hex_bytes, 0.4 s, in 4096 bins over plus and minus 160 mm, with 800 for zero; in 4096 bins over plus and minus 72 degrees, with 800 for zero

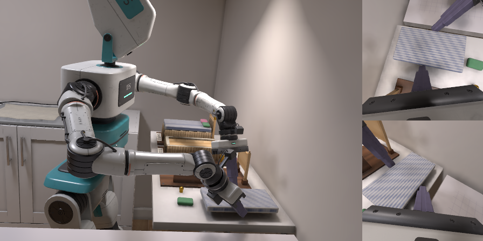R 241 528 903, 58 72 38, 55 0 -83, 0. L 240 522 1063, 18 92 -35, -90 1 -44, 0. Base. Camera 1473, 3 27 96, 100 -10 0

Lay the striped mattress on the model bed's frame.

85E807798800800800FFF83A7FD782800800800FF7800800800
